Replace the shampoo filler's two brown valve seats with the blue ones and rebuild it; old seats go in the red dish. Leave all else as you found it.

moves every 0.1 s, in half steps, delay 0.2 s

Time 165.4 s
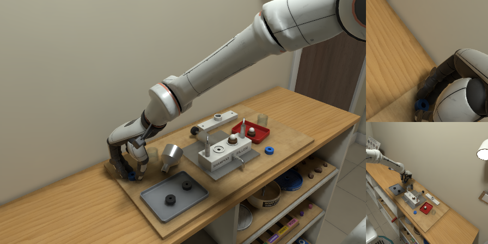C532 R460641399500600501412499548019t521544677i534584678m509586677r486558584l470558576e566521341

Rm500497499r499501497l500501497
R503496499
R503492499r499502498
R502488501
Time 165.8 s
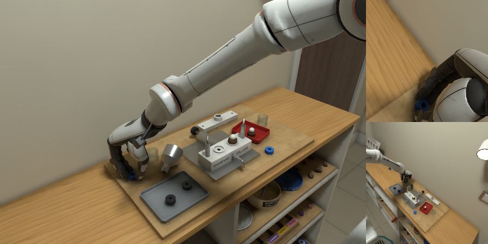C532 R460641399500600501412499548019t521544677i534584678m509586677r486559581l469559573e566521341

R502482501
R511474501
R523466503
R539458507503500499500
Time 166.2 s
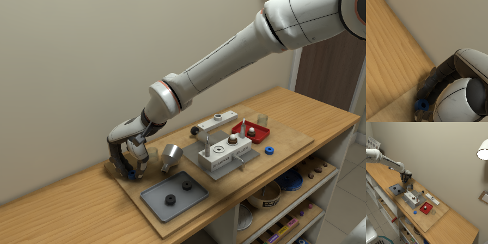C532 R460637399500600502412499548019t521544677i534584678m509586677r485561580l469559572e567519340

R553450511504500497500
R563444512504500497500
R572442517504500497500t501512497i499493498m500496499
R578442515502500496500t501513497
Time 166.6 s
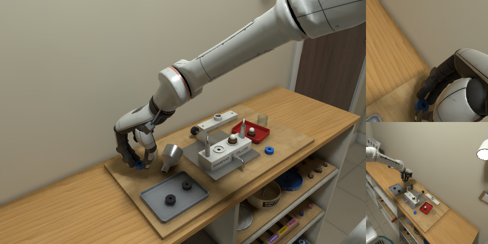C532 R471627402500600504412498548019t521544677i534584678m509586677r485561580l469559572e577514336

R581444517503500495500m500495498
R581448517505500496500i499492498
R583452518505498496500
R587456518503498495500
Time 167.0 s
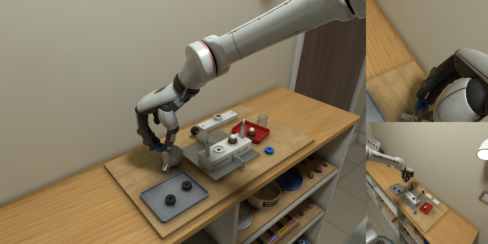C532 R486617405501600507412498548019t521545677i534585678m509586678r485561580l469559572e591510328

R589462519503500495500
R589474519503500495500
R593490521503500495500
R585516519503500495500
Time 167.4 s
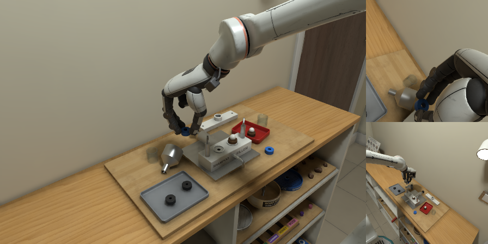C532 R507607410503599510412498548019t521545677i535584679m509586678r485561580l469559572e602509320

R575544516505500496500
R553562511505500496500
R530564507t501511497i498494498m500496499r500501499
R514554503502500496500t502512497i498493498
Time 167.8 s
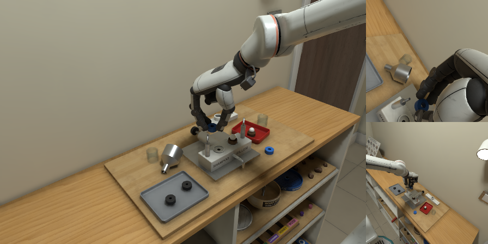C532 R523615413505599513412498548019t521545677i535584679m509586678r485561580l469559572e605509316

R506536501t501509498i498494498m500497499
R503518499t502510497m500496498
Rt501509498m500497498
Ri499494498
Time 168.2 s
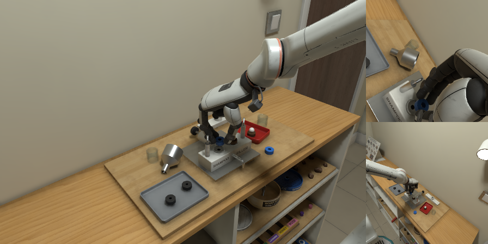C532 R524624413507599513412499548019t521545677i534584679m509586678r486561579l469559572e603509320

R500500500
hold
R500502500501500498500
R497510501
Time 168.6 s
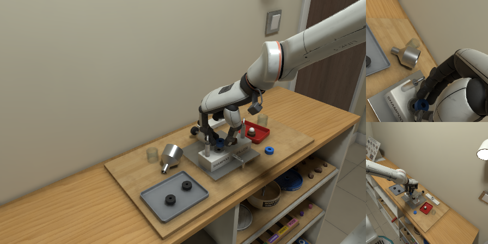C532 R524624413507599514412500548019t521544677i534584678m509586677r486561579l469559572e602509320

R496514500503502499500
R498510499
R499506497503500499500
R500504500
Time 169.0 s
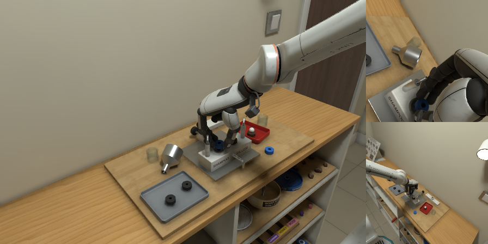C532 R524627413508599515412500548019t521544677i534584678m509586677r486561579l469559572e602509321

R501502498
R500500496
R498500495
R498502495
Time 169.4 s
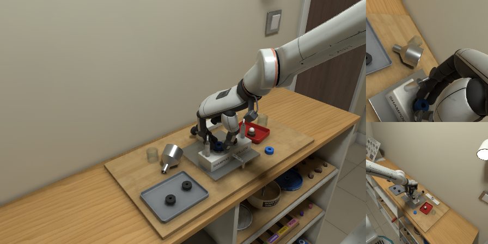C532 R523627413508598516412500548019t521544677i534584678m509586677r486561579l469559572e601509321

R501502498495500502500
R503502504488500505500t502511497m500498500
R505502507484500510500t502513497m500497500
R505502507481500511500t502511497
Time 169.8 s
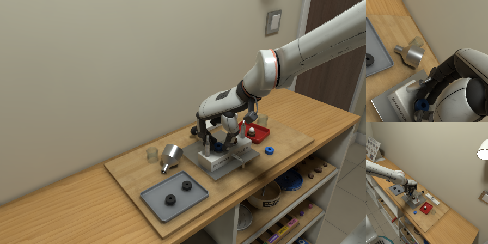C532 R523628413507599512412500548019t521544677i534584678m509586677r486561579l469559572e601509322

R504500506485500508500t502512497
Rt502513497i498493498
R502502501499500502500t502514496m499496498
hold
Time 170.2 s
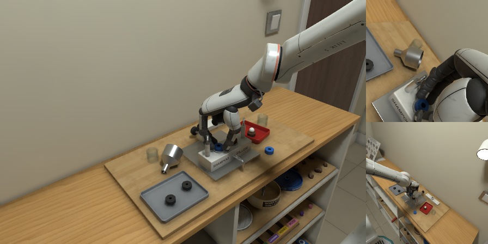C532 R524628413501600502412500548019t521544677i534584678m509585678r486561579l469559572e599509326

R500500500
R500500500t501507499i500496499m500498500
R500500500500502500500t500499500i500499500m501500500
Rt500499500i500501500m501501500
